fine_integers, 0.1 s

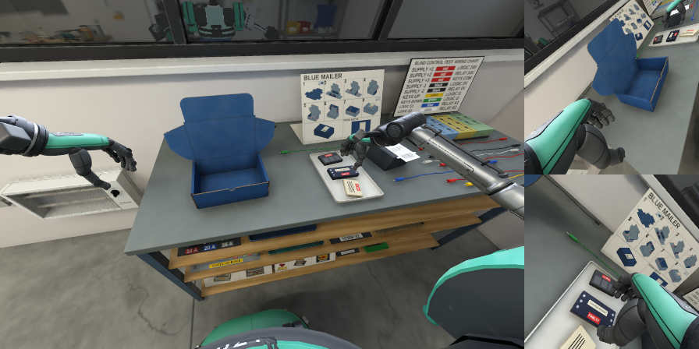R 525 -433 85, 0 -3 -100, 100 -2 0, 60, tips 15 10 124, 21 85 125, 4 84 125, -12 85 122, -27 87 109. L 474 263 188, -7 -11 -99, -82 57 0, 50, tips 15 -15 125, 21 -80 125, 4 -80 125, -12 -80 122, -27 -82 109. Base. Head -12 41. Camera 116 -17 498, 68 -15 -71, -20 -98 2
52521,-43292,8503,22292,21846,-354,5960,1516,970,12393,2109,8451,12479,388,8409,12514,-1240,8470,12168,-2702,8688,10874,47413,26307,18761,14034,-26775,992,5000,1470,-1475,12453,2082,-7973,12529,393,-7976,12525,-1211,-8029,12165,-2740,-8203,10910,0,0,0,-2009,7205

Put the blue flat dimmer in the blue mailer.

53015,-42859,5567,22305,22054,-278,5922,1527,1049,12388,2109,8361,12479,393,8347,12512,-1237,8488,12169,-2707,8702,10870,47437,26293,18724,14030,-26769,987,4997,1464,-1465,12451,2086,-7976,12526,387,-8018,12518,-1214,-8011,12163,-2754,-8257,10926,-12,6,1,-2001,7204
